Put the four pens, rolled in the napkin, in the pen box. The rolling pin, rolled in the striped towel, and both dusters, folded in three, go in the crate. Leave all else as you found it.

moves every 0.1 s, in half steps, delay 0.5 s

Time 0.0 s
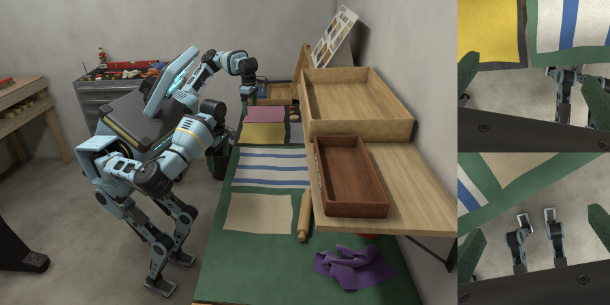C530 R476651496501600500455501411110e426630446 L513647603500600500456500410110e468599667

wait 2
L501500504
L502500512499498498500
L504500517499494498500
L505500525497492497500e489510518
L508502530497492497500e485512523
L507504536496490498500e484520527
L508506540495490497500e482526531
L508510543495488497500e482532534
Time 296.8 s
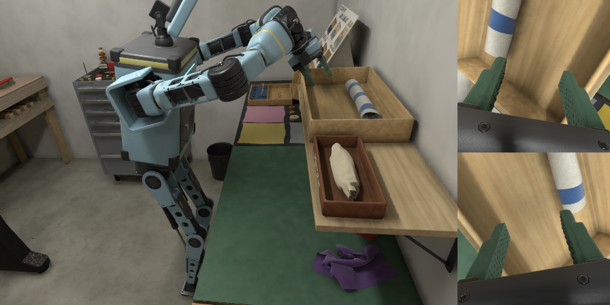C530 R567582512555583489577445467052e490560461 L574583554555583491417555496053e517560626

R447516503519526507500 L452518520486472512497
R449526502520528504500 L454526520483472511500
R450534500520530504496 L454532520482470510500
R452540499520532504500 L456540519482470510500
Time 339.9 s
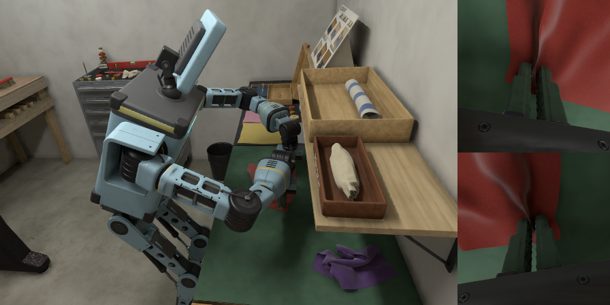C530 R533699483501600500596499472007e494641416 L551700541501600500404501528008e509632604

R476468494 L469466498
R471464491500496500500 L464462494500496500500
R465462490 L458462494
R461458488501496502500 L452460493500496500500
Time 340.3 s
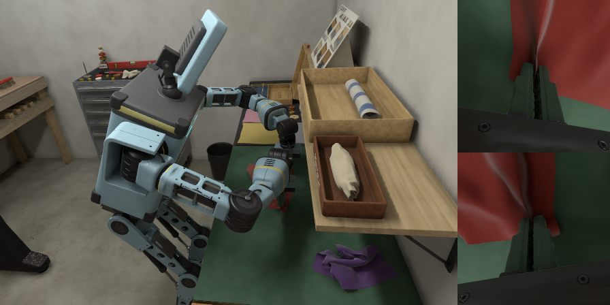C530 R532695483505600499596495474003e494639414 L548696541504600499404505526004e508629607

R461458488 L452460493
R461458488498496501500 L452458493500496503500
R461456488 L454456492500496503500
R462450490500496503500e501472483 L457450492
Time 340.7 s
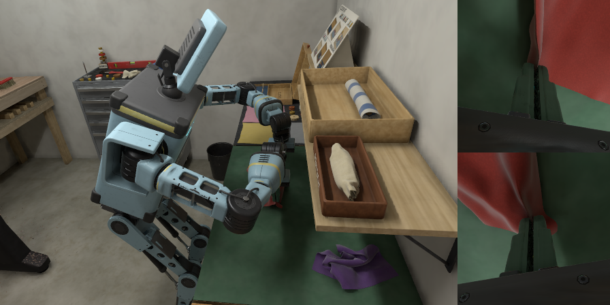C530 R525687481506600499597494476003e493637410 L540688540505600499403505524003e507626610

R462446490e503456482 L455446494501498502500e506472500
R462442490501498504500e503444482 L455442494501496504500e506468498
R462438490500498506500e501446483 L455438494502496506500
R465438490500498506500e501442486 L458440494
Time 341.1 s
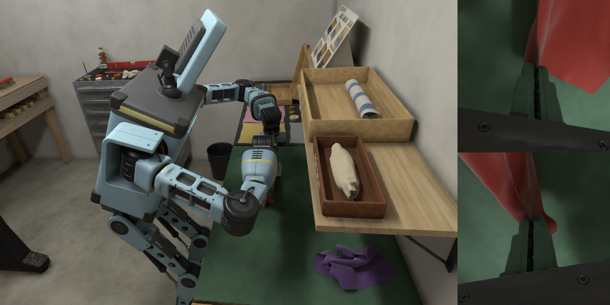C530 R517677478506600499598494479003e492634405 L530679538505600499402505521003e506623612

R468444490501498504500e498444486 L464446494501498504500
R474454494501498504500 L469454495
R480468496501498504500 L478466495501498504500
R492482497500498503500 L489482499
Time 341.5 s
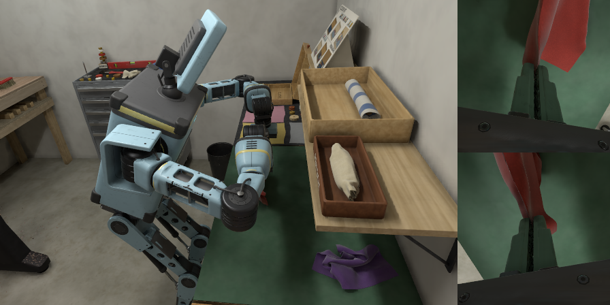C530 R509665476504600500598496481003e492623401 L520666536503600500402503519003e507617612

R499494498 L497496500
hold
hold
hold
